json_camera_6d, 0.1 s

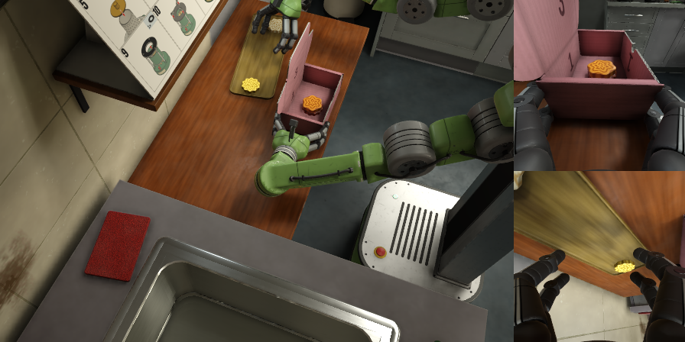R 39 -393 1344, -42 72 56, 59 68 -43, 88, tips 18 -52 147, 18 52 146, -18 52 147, -18 -52 147. L 124 -130 1235, 34 -59 73, 93 31 -19, 114, tips 18 65 147, 18 -64 147, -18 -65 148, -18 65 148. Base. Camera 1831, 0 -53 -85
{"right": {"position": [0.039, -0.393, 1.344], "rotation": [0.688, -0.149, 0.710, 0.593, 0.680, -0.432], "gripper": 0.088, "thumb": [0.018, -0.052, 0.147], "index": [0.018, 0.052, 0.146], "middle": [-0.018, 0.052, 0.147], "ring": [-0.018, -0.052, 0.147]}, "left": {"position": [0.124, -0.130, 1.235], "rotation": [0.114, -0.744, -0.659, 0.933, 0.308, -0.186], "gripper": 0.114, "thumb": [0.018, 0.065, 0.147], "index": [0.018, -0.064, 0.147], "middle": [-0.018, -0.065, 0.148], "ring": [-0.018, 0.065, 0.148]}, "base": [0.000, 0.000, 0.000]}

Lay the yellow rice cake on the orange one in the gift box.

{"right": {"position": [0.014, -0.344, 1.318], "rotation": [0.599, -0.165, 0.783, 0.679, 0.624, -0.387], "gripper": 0.087, "thumb": [0.018, -0.052, 0.146], "index": [0.018, 0.052, 0.146], "middle": [-0.018, 0.052, 0.147], "ring": [-0.018, -0.052, 0.147]}, "left": {"position": [0.124, -0.130, 1.235], "rotation": [0.112, -0.744, -0.659, 0.933, 0.308, -0.188], "gripper": 0.099, "thumb": [0.018, 0.042, 0.150], "index": [0.018, -0.020, 0.148], "middle": [-0.018, -0.024, 0.149], "ring": [-0.018, 0.025, 0.149]}, "base": [0.000, 0.000, 0.000]}
